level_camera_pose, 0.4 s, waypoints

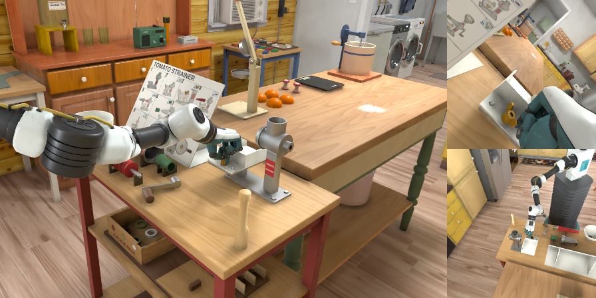R 32 521 1011, 27 96 12, 59 -26 76, 0, tips 21 44 80, 17 50 125, 6 43 75, -10 40 66, -22 39 60. Base. Camera 620, 2 43 90, 100 -4 0
R508630503527596512559474576000t500500500i500500500m500500500r500500500l500500500 B500500500

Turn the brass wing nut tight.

R507630503528596510564474573000i500496499
